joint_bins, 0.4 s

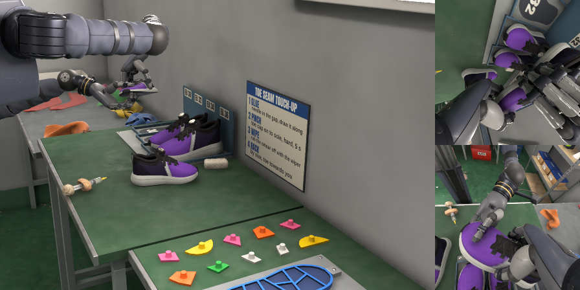R joints 82 11 -83 58 102 -96 -62, 549 -52 1098, -9 -40 -91, -42 84 -33, 65, tips 15 4 125, 21 85 126, 4 83 125, -13 83 121, -28 82 109. L joints 16 17 -39 111 -124 42 -25, 487 -90 1111, 41 -84 36, -8 36 93, 17, tips 15 -30 123, 21 -65 124, 4 -61 124, -12 -55 120, -28 -88 109. Torso joints 845. Base. Camera -666 -1238 1504, 77 54 -34, 57 -82 0

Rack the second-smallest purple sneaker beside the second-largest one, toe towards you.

128 128 128 127 128 128 129 127 128 129 128 127 126 127 128 126 128 128 127 128 128 126 128 128 128 128 128 128 128 128 6 128 128 128 128 128 128 128 128 128 128 128 128 128 128 128 128 128 128 128
